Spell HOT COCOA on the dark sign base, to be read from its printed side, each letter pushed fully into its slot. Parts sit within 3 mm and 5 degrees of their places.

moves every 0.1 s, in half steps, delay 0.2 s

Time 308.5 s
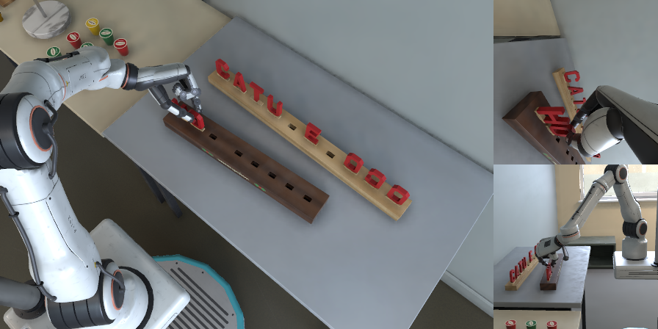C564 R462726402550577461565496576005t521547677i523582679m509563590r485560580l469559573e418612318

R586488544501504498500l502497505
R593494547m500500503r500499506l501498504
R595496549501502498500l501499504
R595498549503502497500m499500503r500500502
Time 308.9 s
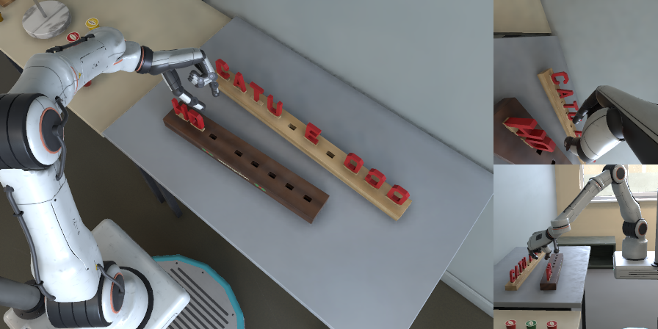C564 R475720409550577460567496575018t521539677i521594678m509562598r486557590l469556580e422613320

R592502546503502497500m499500503l500500502
R585504541m500500503
R564514533503500497500m500500503
R540522520m500500503
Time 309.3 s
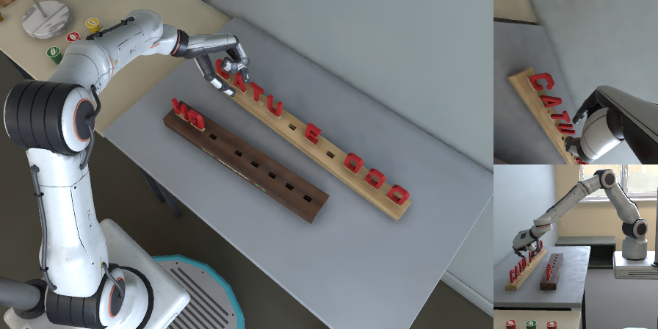C564 R495720420549577458569496573018t521539676i521595678m509562601r486557594l470555584e430620330

R519518507
R506506502
hold
hold
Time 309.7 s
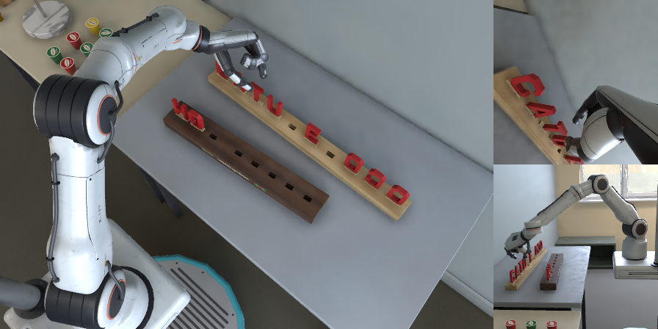C564 R506724425549577458569495572018t521539676i521595679m509561605r486557594l469555585e434625336

hold
R501510496t500502500i500495499
R501520496500498500500t500505500i500493500
R501528496
